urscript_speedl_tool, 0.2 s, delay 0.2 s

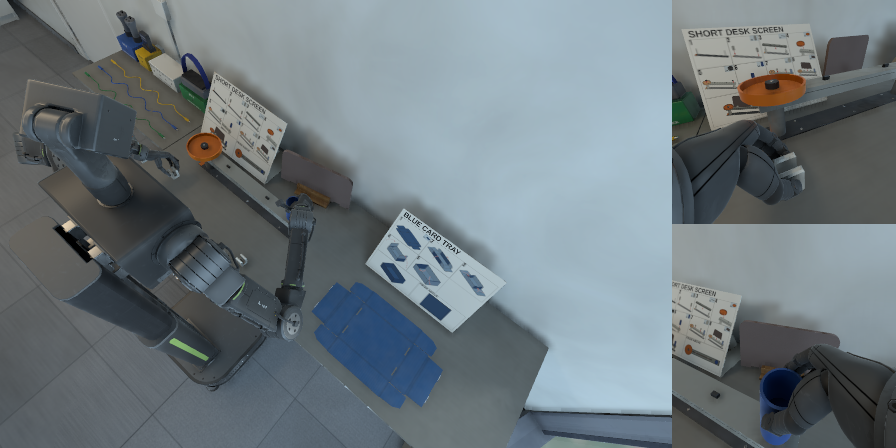R -33 1019 623, -45 83 33, 59 -1 81, 45, tips 12 9 104, 17 65 105, 3 67 105, -11 62 102, -23 62 91. L -540 1173 842, 43 82 -38, -67 0 -75, 24, tips 13 -19 105, 18 -56 105, 3 -56 105, -10 -55 103, -24 -52 92. Base. Camera 1251, 10 87 47, 99 -12 0

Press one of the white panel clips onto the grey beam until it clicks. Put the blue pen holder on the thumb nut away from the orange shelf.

speedl(in_tool([-0.001, 0.001, 0.002, 0.00, 0.00, 0.00]), a=5) # right
rq_move(160) # right
set_thumb([0.000, 0.000, 0.000]) # right
set_index([0.000, 0.000, 0.000]) # right
set_middle([0.000, 0.000, 0.000]) # right
set_ring([0.000, 0.000, 0.000]) # right
set_little([0.000, 0.000, 0.000]) # right
speedl(in_tool([0.000, 0.000, 0.000, 0.00, 0.00, 0.00]), a=5) # left
rq_move(226) # left
set_thumb([0.000, 0.000, 0.000]) # left
set_index([-0.003, 0.004, -0.006]) # left
set_middle([0.000, 0.000, 0.000]) # left
set_ring([-0.001, 0.005, -0.004]) # left
set_little([0.000, 0.000, 0.000]) # left
set_base([0.000, 0.000, 0.00])
